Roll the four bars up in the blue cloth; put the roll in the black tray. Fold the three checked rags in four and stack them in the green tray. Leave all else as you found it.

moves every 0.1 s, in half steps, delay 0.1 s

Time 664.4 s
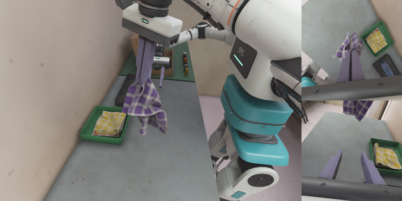C536 R506618435491550414401500511051e580567522 L493563354487599511421483558003e544520288

L525508585502528502500
L521508581502526502500
L518506570502520502500
L514506554502514502500
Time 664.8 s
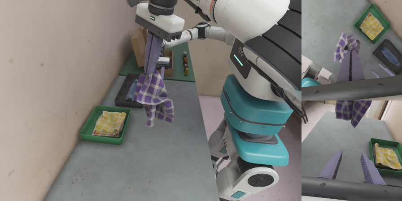C536 R506618435491550414401500511051e580567522 L498564372487598514434481572003e539518296

L508506535502510500500
L504502517502506500500
hold
hold
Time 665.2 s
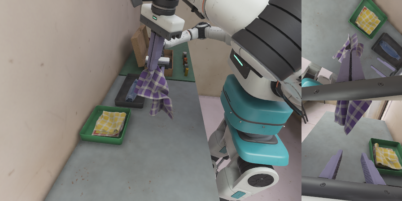C536 R506618435491550414401500511051e580567522 L500565378488598515439480576003e537518301

hold
hold
hold
hold
